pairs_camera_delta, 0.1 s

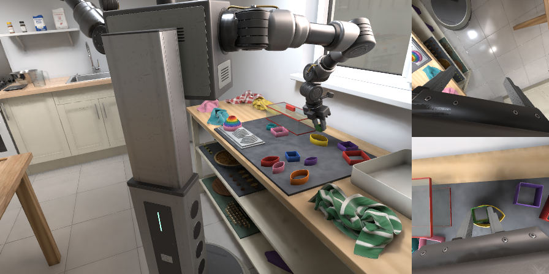R 543 -50 1239, 42 72 55, 50 31 -80, 31. L -447 -451 1325, 8 91 41, -92 -9 38, 110. Base. Camera 589, -8 -91 -40

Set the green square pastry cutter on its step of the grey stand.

R: position x=-56 y=-10 z=+16 rotation rx=+0.1 ry=+1.4 rz=+0.6 grip=-6 | L: position x=+0 y=+0 z=+0 | base forward=+0 left=+0 turn_left=+0.0
